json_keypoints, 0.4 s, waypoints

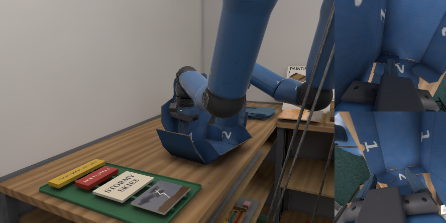R 449 -231 118, 3 5 -100, 99 12 3, 80. L 514 -25 80, 11 1 -99, -99 -12 -11, 0. Base. Camera -187 681 394, 72 -66 -21, -68 -74 -3
{"right": {"points": [445.9, -236.8, 238.1, 399.4, -236.7, 116.7, 498.8, -224.4, 120.0]}, "left": {"points": [500.3, -26.8, 198.9, 504.1, -26.2, 78.6, 523.8, -23.8, 80.8]}, "base": [0.0, 0.0, 0.000]}

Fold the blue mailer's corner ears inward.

{"right": {"points": [453.8, -267.2, 212.5, 404.2, -273.5, 92.4, 503.6, -261.2, 92.5]}, "left": {"points": [500.9, -25.7, 191.6, 503.5, -25.0, 71.2, 523.7, -22.5, 73.4]}, "base": [0.3, 0.0, 0.000]}
